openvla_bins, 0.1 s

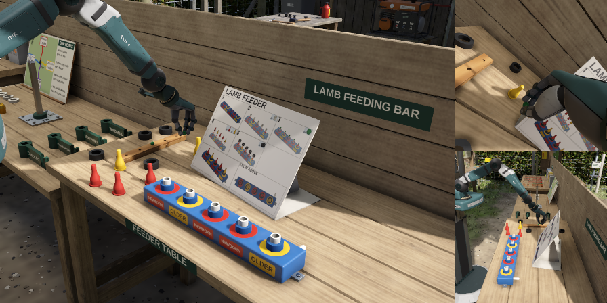R -147 -71 1558, 2 90 43, 74 -30 60, 8, tips 15 32 125, 24 55 126, 7 55 126. Base. Camera 698, 1 -91 -41

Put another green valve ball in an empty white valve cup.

133 134 111 130 135 131 0 128 128 128 128 128 128 128 128 128 128 128 128
